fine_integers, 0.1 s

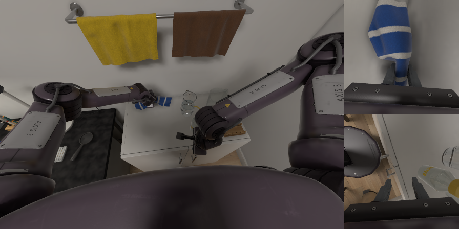R 302 -140 483, 26 0 -97, 95 -18 25, 48. L 676 79 404, 64 2 -77, 77 2 64, 26. Base. Camera 126 -9 1040, 53 -6 -84, -11 -99 0
30182,-14050,48332,22751,18977,3000,4825,67564,7947,40436,18024,18480,6645,2580,0,0,0

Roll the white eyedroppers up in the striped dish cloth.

30184,-14044,48366,22753,18977,3010,4825,66998,7938,39711,17830,18298,6886,2281,21,2,-1
